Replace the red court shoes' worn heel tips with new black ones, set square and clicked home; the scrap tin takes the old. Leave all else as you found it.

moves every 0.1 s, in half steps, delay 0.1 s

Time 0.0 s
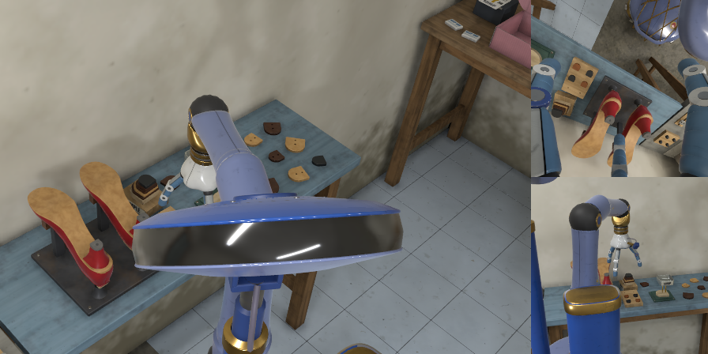C542 R497777520500600500431500428142t500418647i571541647m429541647e518705442

hold
B500498500
B500492500
B500483500
B500475500
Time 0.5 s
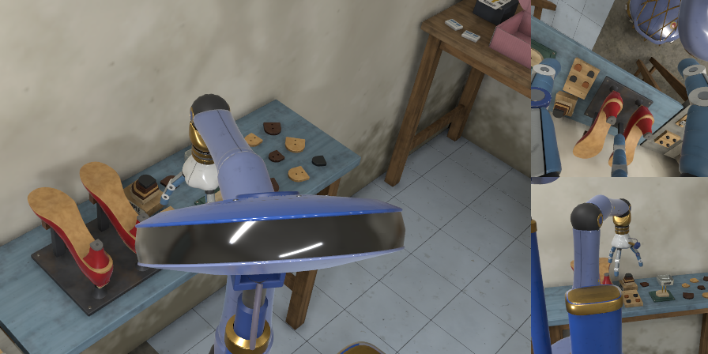C542 R499777522500600500431500428142t500418647i571541647m429541647e519705443

B501468500
B501462500
B501456501
B501451501
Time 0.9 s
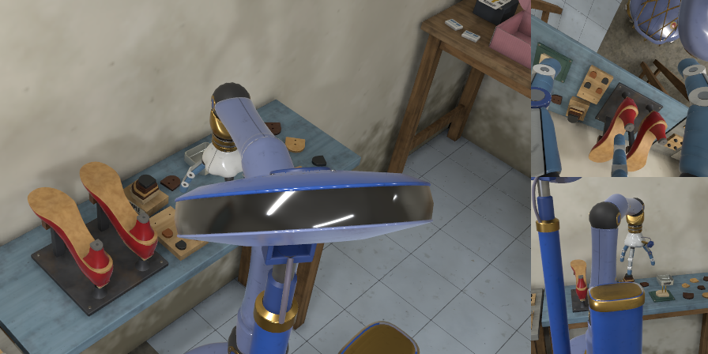C542 R509777533500600500431500428142t500418647i571541647m429541647e528705453

B501448500
B501446500
B501446500
B500446500
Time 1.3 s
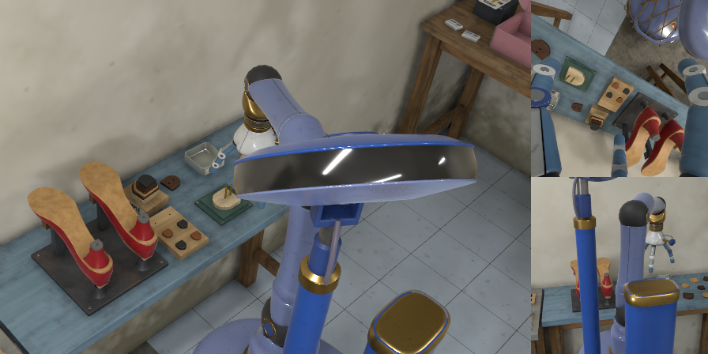C542 R525777551500600500431500428142t500418647i571541647m429541647e544705470

B500447501
B501451501
B501455500
B501461500
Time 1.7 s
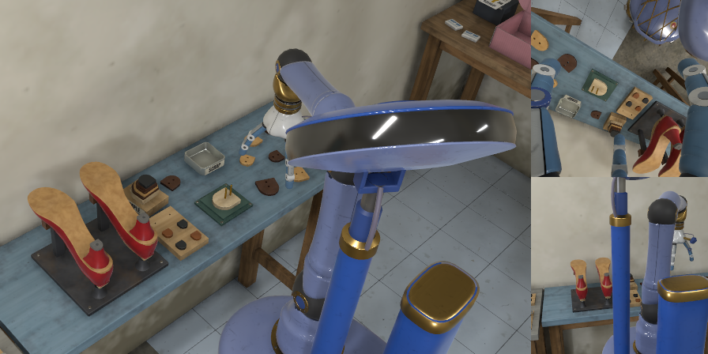C542 R540777567500600500431500428142t500418647i571541647m429541647e559705487

B501467500
B500474500
B500482500
B500491500
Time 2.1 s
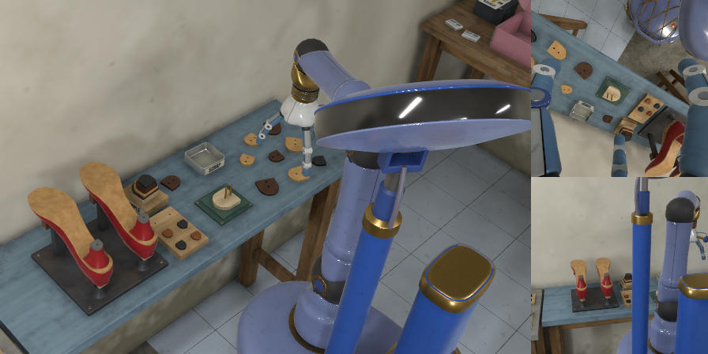C542 R549777577500600500431500428142t500418647i571541647m429541647e569705498

hold
hold
hold
hold
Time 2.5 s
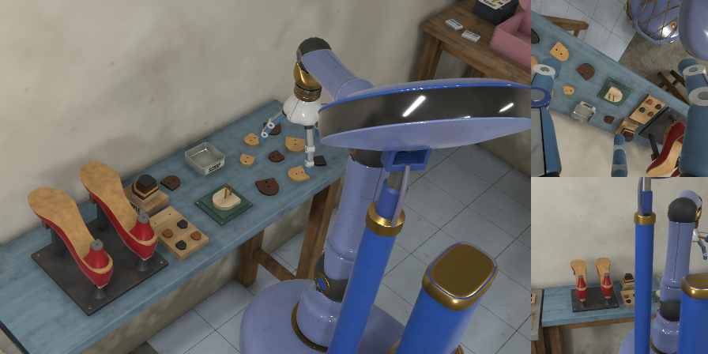C542 R550777578500600500431500427142t500418647i571541647m429541647e571705500

R481502489500508500500t500505500i495497500m505497500
R460504478500514500500t500511500i491495500m509495500
R440508467500516500500t500511500i490494500m510494500
R426510461500516500500t500509499i491495499m509495499
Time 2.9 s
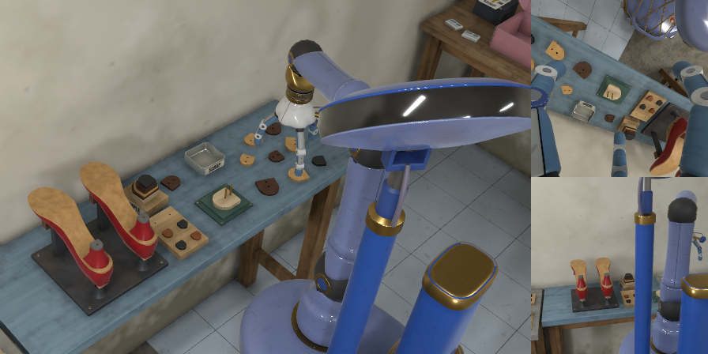C542 R544778575500600500426500433131t500426647i564537647m436537647e571705499

R415510456500516500500t500507500i491495500m509495500
R412512452499518502500t500505500i490495500m510495500
R413512451499518502500t500506500i490494500m510494500
R412510452499516502500t500507500i490494500m510494500
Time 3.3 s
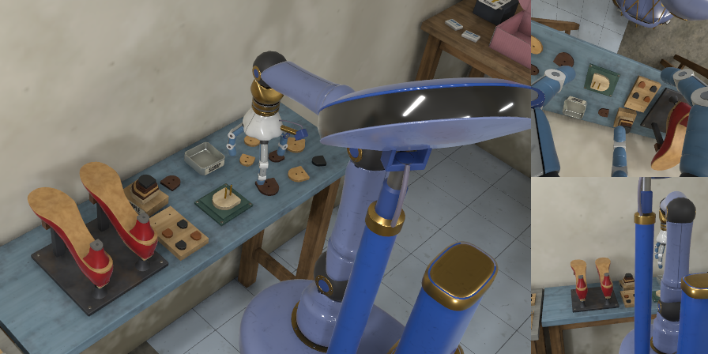C542 R525781565500600501418501443107t500435647i552530647m448530647e570705498

R411510454499516502500t500508500i490494500m510494500
R412512452499516502500t500508500i490494500m510494500
R414512453499516502500t500508500i490494500m510494500
R412512452499516502500t500508500i490494500m510494500
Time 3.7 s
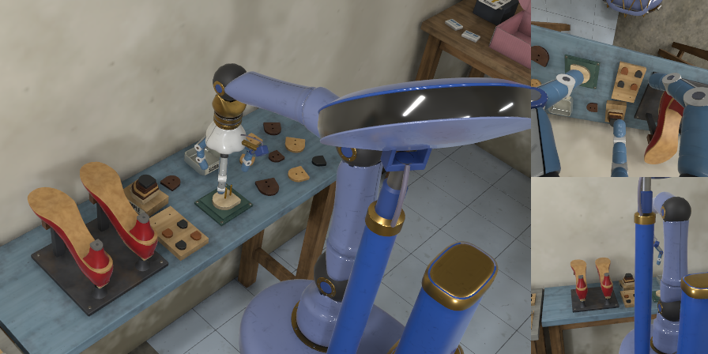C542 R505783554501600501411501454082t500445647i540523647m460523647e565706500

R412514452499516502500t500508500i489494500m511494500
R412516452499516502500t500511500i490494500m510494500
R413520455499516502500t500512500i495497500m505497500
R415522456499516502500t500512500i496498500m504498500
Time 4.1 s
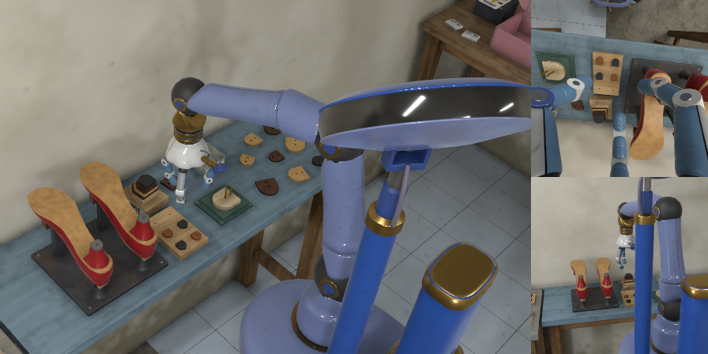C542 R485787544501600500406501466056t500457647i528516647m472516647e556707504

R424522460499514502500t500509500i499499500m501499500
R438520468499510502500t500507498i488493496m512493496
R454516475t500502500i499500500m501500500
R468510484t500504499i496498499m504498499
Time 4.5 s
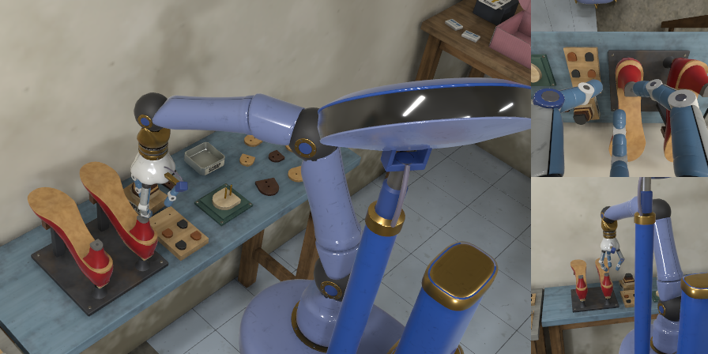C542 R470791536501600500403501475038t500469646i521512645m479512645e544711507

R484504491t500502501i505503502m495503502
R496502498i504502501m496502501
hold
hold
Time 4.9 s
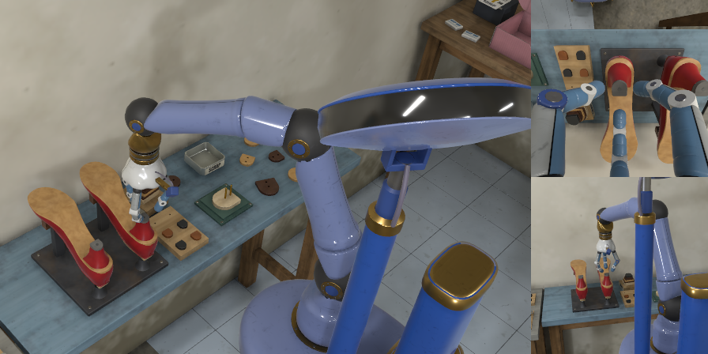C542 R467793534500600500403500474041t500471647i525514647m475514647e541712508

hold
hold
R501498503
hold
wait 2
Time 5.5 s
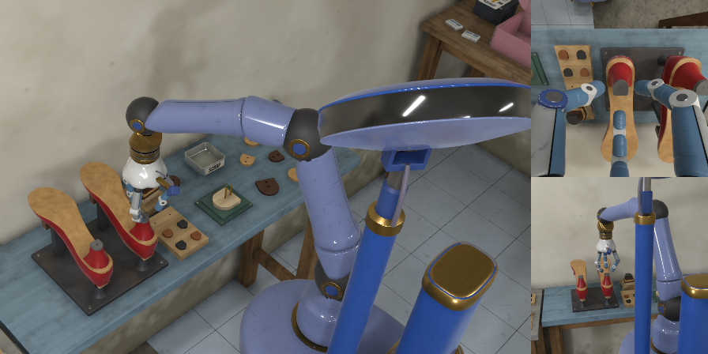C542 R467792535500600500403500474043t500471647i526515647m474515647e541712508

R498524499t500505500i495497500m505497500
R496546500
R497540501t500505500i495497500m505497500
R500522500502500501500t500505500i495497500m505497500
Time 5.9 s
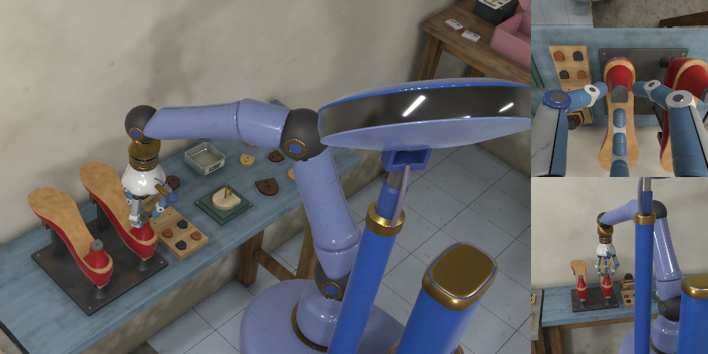C542 R466799535500600500403500474034t500475647i522513647m478513647e540712509

R502508501t500505500i495497500m505497500
Rt500505500i495497500m505497500
Rt500505500i495497500m505497500
Rt500505500i499499500m505497500
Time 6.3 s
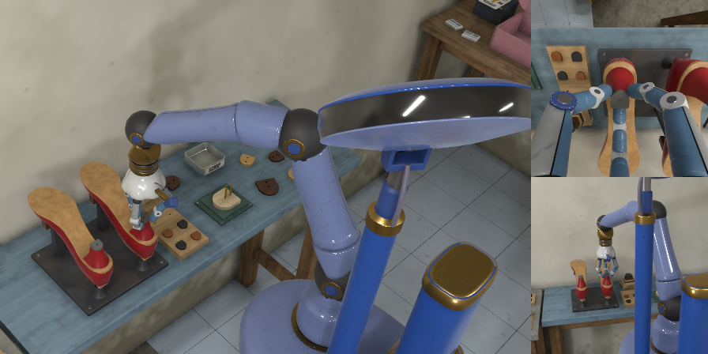C542 R466801535500600501403500474022t500481647i517510647m484509647e539713509

Rt500502499i497498499m502499499
R500500500t500513493i482490490m516491490
Rt500522487i471483480m527484480
Rt500523486i470483478m528484479
Rt500522487m527484480
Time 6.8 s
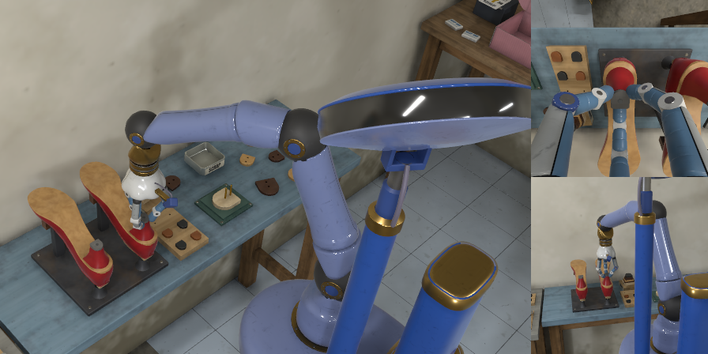C542 R466801535500600501403500474017t500484646i515509647m486508646e539713509

Rt500521488i471483479
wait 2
R494498493
R488498488
R488498488
